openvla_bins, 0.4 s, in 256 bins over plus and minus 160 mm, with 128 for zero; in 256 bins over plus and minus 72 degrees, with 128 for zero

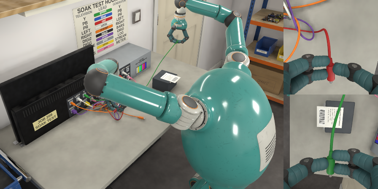R 205 -297 1575, -2 82 58, -90 -27 36, 5, tips 0 -12 128, 12 10 130, -12 11 131. L -120 79 1321, 8 87 48, 75 26 -60, 4, tips 0 11 129, 12 -9 130, -12 -11 131. Base. Camera 1785, 1 -82 -57

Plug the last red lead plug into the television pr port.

128 128 128 128 128 128 0 128 128 128 128 128 128 128 128 128 108 92 159 128 176 162 0 128 128 128 128 128 128 128 128 128 128 128 128
